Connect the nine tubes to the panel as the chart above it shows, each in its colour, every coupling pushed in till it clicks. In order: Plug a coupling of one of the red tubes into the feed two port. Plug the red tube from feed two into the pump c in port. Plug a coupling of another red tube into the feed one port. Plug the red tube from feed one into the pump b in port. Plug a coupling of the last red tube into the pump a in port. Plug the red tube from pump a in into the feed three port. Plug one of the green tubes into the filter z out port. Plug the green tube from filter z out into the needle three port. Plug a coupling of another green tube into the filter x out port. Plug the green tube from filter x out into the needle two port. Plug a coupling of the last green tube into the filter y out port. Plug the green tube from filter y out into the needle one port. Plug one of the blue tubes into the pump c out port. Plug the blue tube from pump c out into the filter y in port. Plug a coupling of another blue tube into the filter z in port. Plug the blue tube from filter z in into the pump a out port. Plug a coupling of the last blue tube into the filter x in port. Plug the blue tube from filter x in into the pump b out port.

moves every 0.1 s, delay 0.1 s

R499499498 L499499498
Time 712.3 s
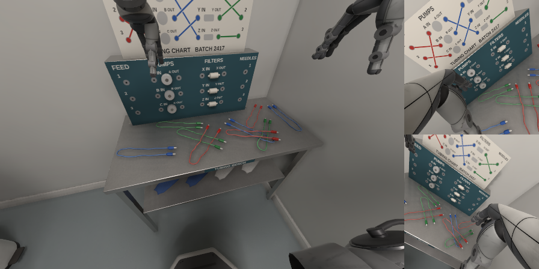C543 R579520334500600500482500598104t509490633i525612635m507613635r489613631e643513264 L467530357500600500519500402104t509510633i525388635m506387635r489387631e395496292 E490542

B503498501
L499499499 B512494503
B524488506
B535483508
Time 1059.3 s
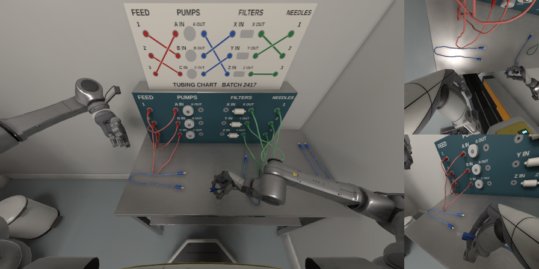C547 R511642306432569475480515597002t518538622i519563624m507549568r489546560e635602271 L433589326565499424499400500017t516473622i517426623m507453580r489456572e361563286 E500546

R486442506483509508500t503524489
R501438508481509510500t503524490
R511435508480508511500t503524490
R516433509480507511500t503524490
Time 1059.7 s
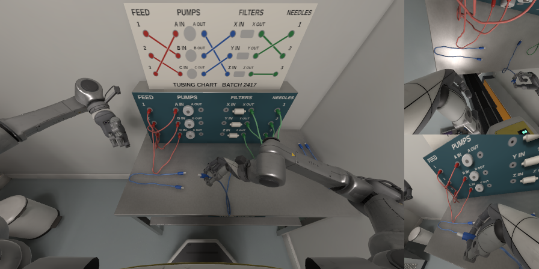C547 R504618308421553470491538592002t518538621i519563624m507549568r489546560e630601282 L433589326565499424499400500017t516473622i517426623m507453580r489456572e361563286 E500546

R517433509480507511500t503524490
R520435509481508511500t503524490
R524439509482508512500t503524490
R530442509482509512500t503524490
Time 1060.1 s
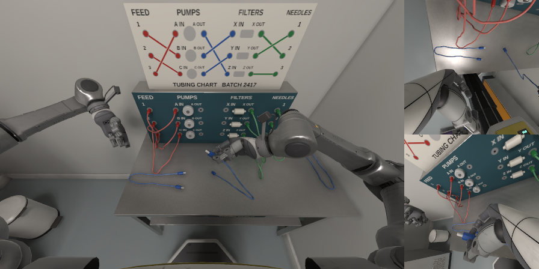C547 R512586313410530468494564577002t518538621i519563624m507549568r489546560e637585285 L433589326565499424499400500017t516473622i517426623m507453580r489456572e361563285 E500546

R534445509483509512500t503524490
R537447509484509512500t503524490
R537450510484509512500t503524490
R535455509486510512500t503524490
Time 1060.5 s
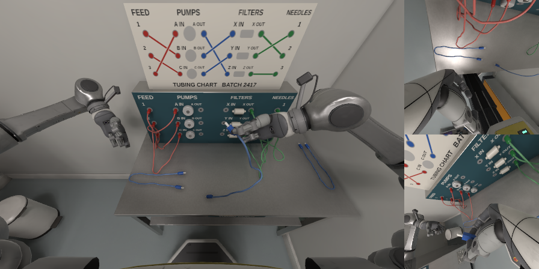C547 R523565317404511475493578562002t518538621i519563624m507549568r489546560e644577278 L433589326565499424499400500017t516473622i517426623m507453580r489456572e361563286 E500546

R533460507488510511500t503524490
R531467505489509510500t503524490
R528472504491508509500t503524490
R521480504494506507500t503524490
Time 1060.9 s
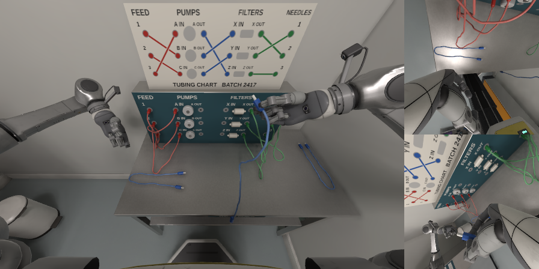C547 R538546320401492490488588546002t518538621i519563624m507549568r489546560e650572266 L433589326565499424499400500017t516473622i517426623m507453580r489456572e361563286 E500546

R514487503496504505500t503524490
R507494502498503503500t503525489i505476484
Rt502520492i504480488m500500499r500501500
R500499499t501514495i502485492r500501499
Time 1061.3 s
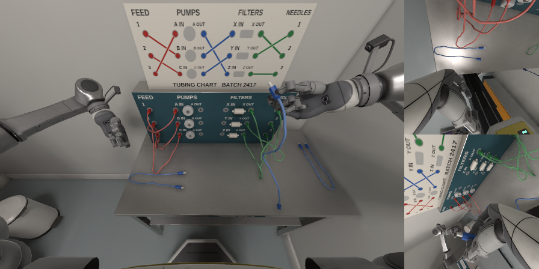C547 R543542322401486496485590542002t518538621i519563624m507549568r489546560e651571263 L433589326565499424499400500017t516473622i517426623m507453580r489456572e361563286 E500546

Rt501511497i502488494
Rt501511497
Rt501512496r500500501
Rt501512496
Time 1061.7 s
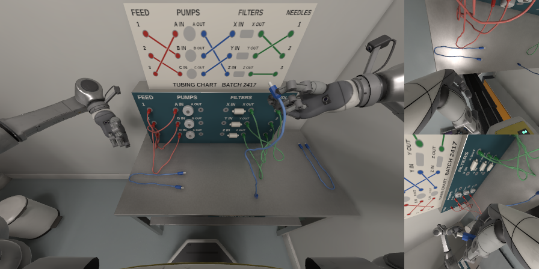C547 R543541322401485496485589542003t517537622i519563624m507549567r489547559e651571263 L433589326565499424499400500017t516473622i517426623m507453580r489456572e361563286 E500546

hold
hold
hold
hold
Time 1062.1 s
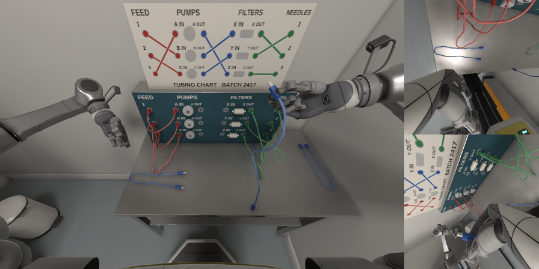C547 R543541322401485496485589542003t517537622i519563624m507549567r489547560e651571263 L433589326565499424499400500017t516473622i517426623m507453580r489456572e361563286 E500546

hold
hold
hold
hold
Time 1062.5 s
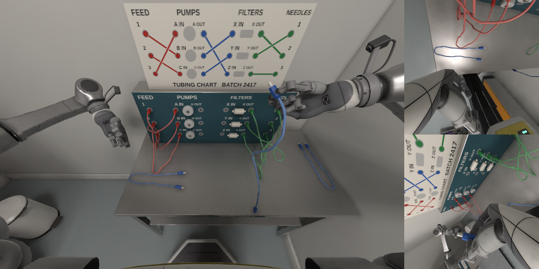C547 R543541322401485496485589542003t517537622i519563624m507549567r489547560e651571263 L433589326565499424499400500017t516473622i517426623m507453580r489456572e361563286 E500546

hold
hold
hold
hold
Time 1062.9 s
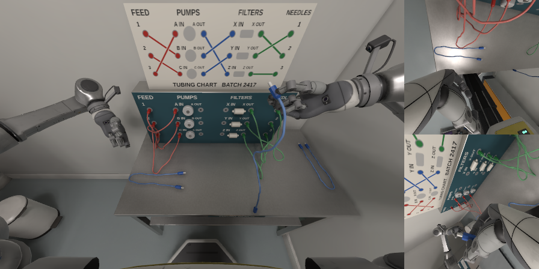C547 R543541322401485496485589542003t517537622i519563624m507549567r489547560e651571263 L433589326565499424499400500017t516473622i517426623m507453580r489456572e361563286 E500546

hold
hold
hold
hold
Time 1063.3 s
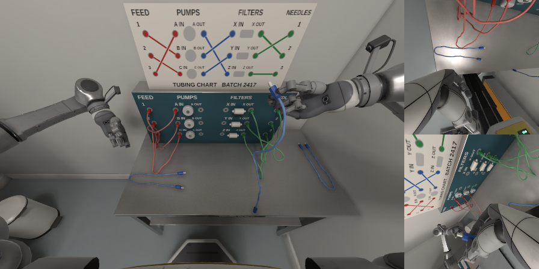C547 R543541322401485496485589542003t517537622i519563624m507549567r489547560e651571263 L433589326565499424499400500017t516473622i517426623m507453580r489456572e361563286 E500546

hold
hold
hold
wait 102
R499499504499501500500
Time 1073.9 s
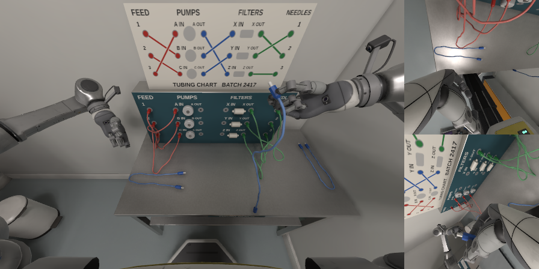C547 R543541322401485496485589542003t517537622i519563624m507549567r489547560e651571263 L433589326565499424499400500017t516473622i517426623m507453580r489456572e361563286 E500546

R498499512498502501500
R496499523497504502500
R495499533495506503500
R493500538494508503500t501513495i503486493m500500501
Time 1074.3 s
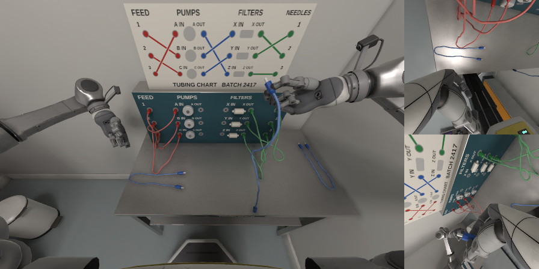C547 R542541330401483501485591540003t517537622i519563624m507549567r489547560e650571266 L433589326565499424499400500017t516473622i517426623m507453580r489456572e361563286 E500546

R491501538494509504500t501516494i503484491
R483505532494511504500t502518493i504482490
R474511525493513505500t502521492i504479488
R462519517492515505500t502523490i505477486
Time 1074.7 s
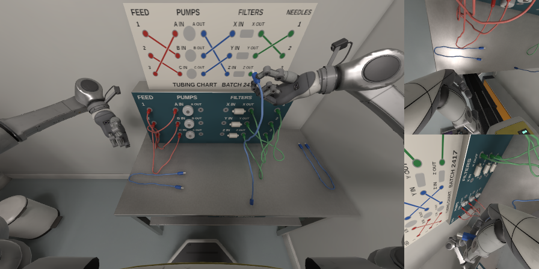C547 R536543345404478515484593533002t518537622i519563624m507549568r489547560e646570276 L433589326565499424499400500017t516473622i517426623m507453580r489456572e361563285 E500546

R454524510491516505500t503525489i506475484
R450527506491517505500t503525489i505475484e482491536
R451530504492517505500t502525489e472502542
R454536504492517505500t503525489e464520543
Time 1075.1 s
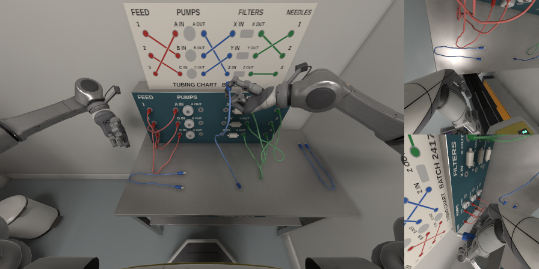C547 R518553351412474539483595526002t518538621i519563624m507549568r489547560e641566288 L433589326565499424499400500017t516473622i517426623m507453580r489456572e361562286 E500546

R458541503492516504500t502525489e456539539
R462545501493516503500t502525489e450551532
R464549500493516503500t502525489e447557523
R467551501493515502500t502525489e449556513
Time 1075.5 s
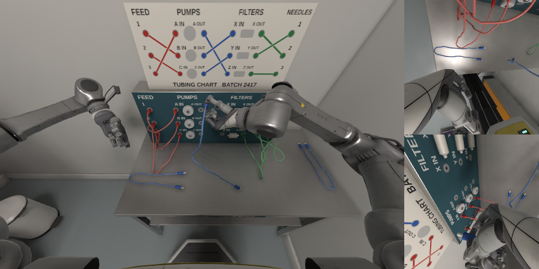C547 R501571354424473560482596521002t518538621i519563624m507549568r489547560e624580303 L433589325565499424499400500017t516473622i517426623m507453580r489456572e361563285 E500546

R473552502493513500500t502525489e455549504
R484554504493509497500t502525489e471535497
R494557506492505493500t502525489e486523494
R502558507492502491500t502525489e496513493
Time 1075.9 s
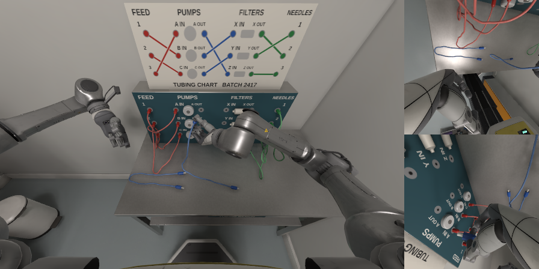C547 R492594356434480572486598514002t518538621i519563624m507549568r489547560e607601305 L433589325565499424499400500017t516473622i517426623m507453580r489456572e361563285 E500546

R505559508493500490500t502525490e499508494
R507559511493498488500t502525490e501503497
R508558514494497487500t502525489e501498502
R510557518494494486500t503525489e501491506
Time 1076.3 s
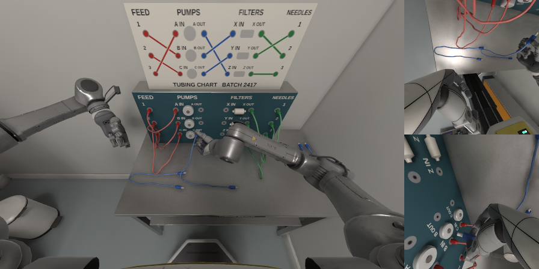C547 R493620361431498573502600505002t518538621i519563624m507549568r489547560e606605302 L433589326565499424499400500017t516473622i517426623m507453580r489456572e361563285 E500546

R511556522495491486500t503525489e500487510
R512550525496491487500t502525489e497484514
R511541527497492489500t502525489e493485516
R508525528497494492500t502525489e490487515
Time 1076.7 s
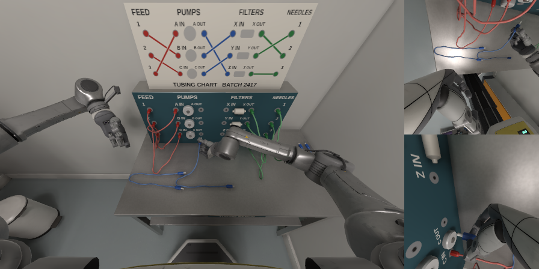C547 R497644370425515564520598501002t518538621i519563624m507549568r489547560e606601305 L433589325565499424499400500017t516473622i517426623m507453580r489456572e361563285 E500546

R504512526498497496500t502525489e489490513
R502503520t502525489
R501500513t502525489
R501498506t502522491i505477486
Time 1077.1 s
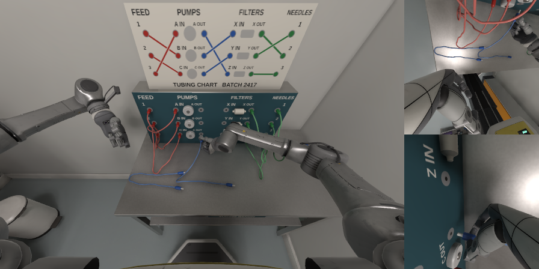C547 R498649380423521561526597500002t518538621i519563624m507549568r489547560e602597310 L433589325565499424499400500017t516473622i517426623m507453580r489456572e361563285 E500546

R501499501t502517494i504482490m500500499
Rt501511497i503487494r500500499
Rt501511497
Rt501512496
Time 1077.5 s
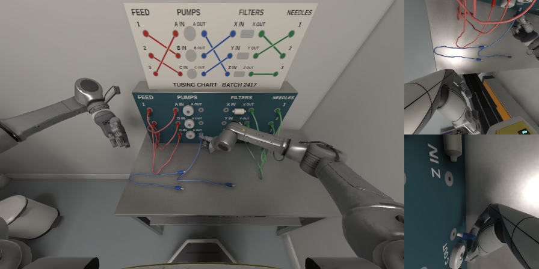C547 R498649382423521561526597499003t518537622i519563624m507549567r489547559e602597311 L433589325565499424499400500017t516473622i517426623m507453580r489456572e361563285 E500546

Rt501512496r500500501
hold
hold
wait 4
R500499500496499500500
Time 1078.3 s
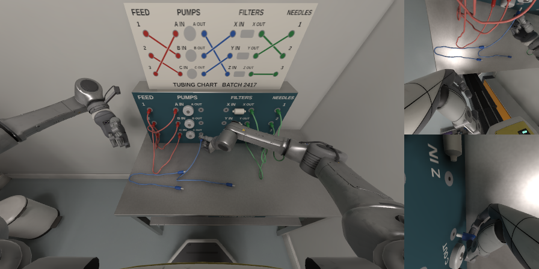C547 R498649382423521561526597499003t517537622i521563624m507549567r489547560e602597311 L433589325565499424499400500017t516473622i517426623m507453580r489456572e361563285 E500546

R498499502492498500500
R497499504490498500500t502513495m500500501
R497499505490498500500t502512496
R498499505493499500500
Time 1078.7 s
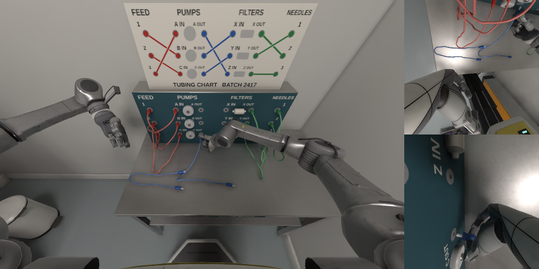C547 R497650383422526557526596491002t518537622i521563624m507549567r489547560e600594313 L433589325565499424499400500017t516473622i517426623m507453580r489456572e361563285 E500546

R500498506
R502499505
R504498505
R504498507
